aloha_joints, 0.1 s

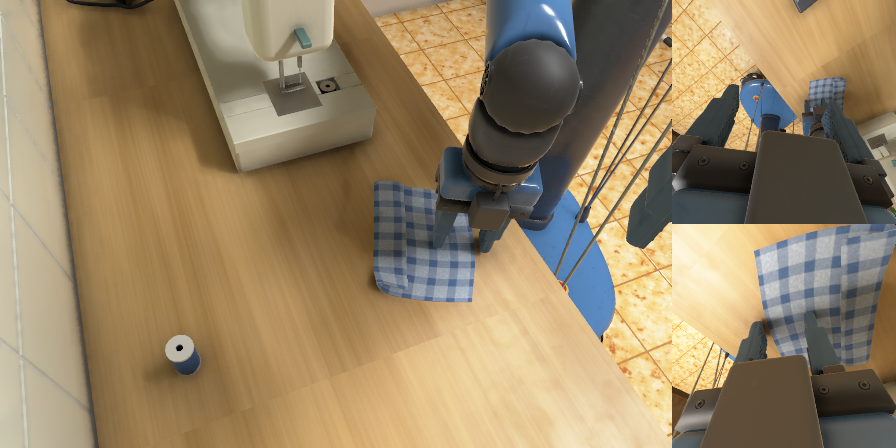R joints -14 9 78 -1 -87 -4, 481 -123 20, 0 -2 -100, 31 -95 2, 44. L joints -20 47 68 0 -115 20, 640 11 308, 0 0 -100, 0 -100 0, 94. Torso joints 845. Camera 862 -135 535, -53 -21 -82, -40 92 3
[-0.352, 0.828, 1.182, 0.000, -2.008, 0.352, 1.00, -0.240, 0.165, 1.354, -0.022, -1.520, -0.077, 0.47, 0.845]

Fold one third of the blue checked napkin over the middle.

[-0.352, 0.827, 1.183, 0.000, -2.009, 0.352, 1.00, -0.240, 0.168, 1.326, -0.022, -1.492, -0.076, 0.47, 0.845]
